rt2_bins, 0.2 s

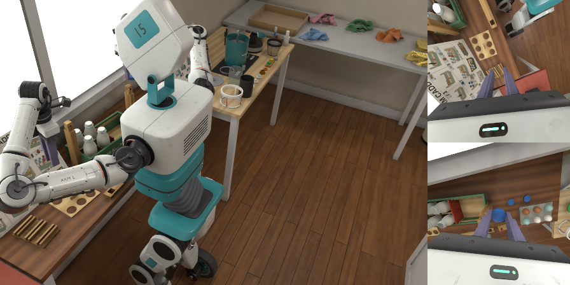R 475 -359 271, 0 0 -100, -34 -94 0, 39. L 310 290 322, 0 0 -100, -96 28 0, 26. Base. Camera -527 883 1184, 31 -70 -64, -89 -45 6

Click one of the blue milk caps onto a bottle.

0 133 168 140 128 128 128 255 128 128 128 128 128 128 204 128 128 128
